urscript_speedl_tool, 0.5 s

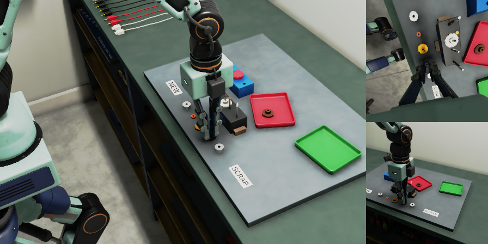R 8 713 763, 0 100 0, 90 0 43, 11. Base. Camera 761, -5 67 74, 100 7 0

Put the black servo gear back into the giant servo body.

speedl(in_tool([0.001, 0.002, -0.089, 0.00, 0.00, 0.00]), a=5)
rq_move(240)
set_base([0.000, 0.000, 0.000])
